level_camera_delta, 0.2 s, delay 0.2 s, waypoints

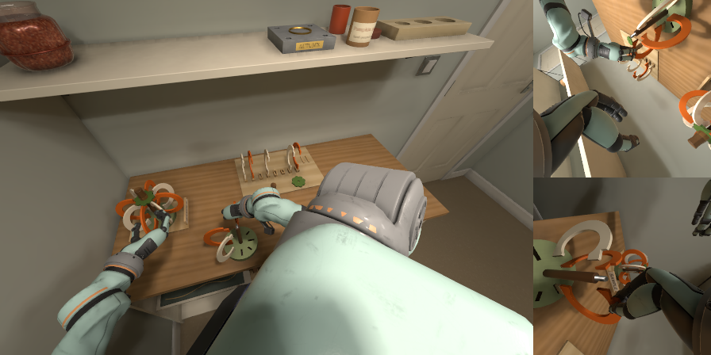R -109 584 353, -11 81 57, -98 1 -20, 2, tips 14 30 105, 18 44 106, 4 44 106. L -292 444 241, -55 25 79, -82 -2 -57, 35, tips 12 -15 104, 18 -63 105, 3 -63 105. Base. Head -57 49. Camera 750, 0 76 65, 100 0 0

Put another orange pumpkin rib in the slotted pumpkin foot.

R500504500500500500498t502512497i499496498m500497498 L500500500500500501501t500500500i500499500m500499501 B500500500 E503499
